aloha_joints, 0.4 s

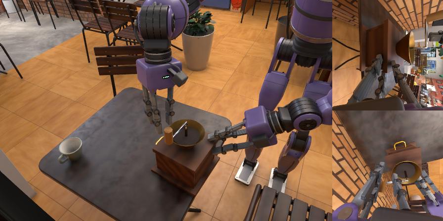R joints 59 52 -25 78 61 -92 146, 662 -300 966, 17 8 -98, -83 55 -9, 30. L joints 68 34 -79 84 -119 11 -92, 560 -172 845, 30 -80 -53, 18 -49 85, 22. Torso joints 507. Camera 1042 -33 1401, -63 -41 -66, -51 86 -5
[1.179, 0.587, -1.376, 1.464, -2.070, 0.200, -1.609, 0.17, 1.026, 0.902, -0.429, 1.364, 1.062, -1.599, 2.548, 0.23, 0.507]

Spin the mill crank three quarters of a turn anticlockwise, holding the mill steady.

[1.193, 0.585, -1.388, 1.458, -2.051, 0.199, -1.610, 0.07, 1.077, 0.876, -0.478, 1.321, 1.078, -1.579, 2.279, 0.23, 0.507]
